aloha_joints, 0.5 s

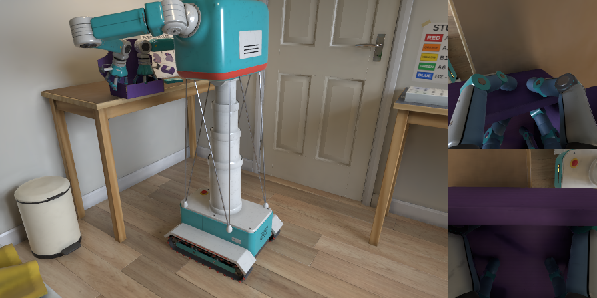R joints 74 8 -68 65 -112 87 120, 469 31 817, 2 -1 -100, -63 78 -1, 92, tips 0 -53 123, 48 0 123, 0 53 123, -54 0 123. L joints 69 51 -77 106 -123 69 114, 510 188 846, 38 -4 -92, 73 63 27, 12, tips 0 17 119, 18 0 119, 0 -9 116, -9 0 117. Torso joints 427. Base. Camera -737 1162 1133, 50 -78 -38, -84 -54 0
[1.209, 0.893, -1.349, 1.848, -2.152, 1.212, 1.990, 0.10, 0.000, 0.017, 0.119, 0.018, 0.000, 0.119, 0.000, -0.009, 0.116, -0.009, 0.000, 0.117, 1.284, 0.135, -1.191, 1.133, -1.953, 1.526, 2.092, 0.73, 0.000, -0.053, 0.123, 0.048, 0.000, 0.123, 0.000, 0.053, 0.123, -0.054, 0.000, 0.123, 0.427, 0.000, 0.000, 0.000]

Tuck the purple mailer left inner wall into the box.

[1.173, 0.836, -1.436, 1.926, -2.513, 1.330, 2.239, 0.00, 0.000, 0.014, 0.119, 0.015, 0.000, 0.118, 0.000, -0.008, 0.116, -0.006, 0.000, 0.115, 1.271, 0.126, -1.207, 1.109, -1.960, 1.517, 2.086, 0.61, 0.000, -0.051, 0.123, 0.058, 0.000, 0.123, 0.000, 0.046, 0.123, -0.046, 0.000, 0.124, 0.426, 0.000, 0.000, 0.000]
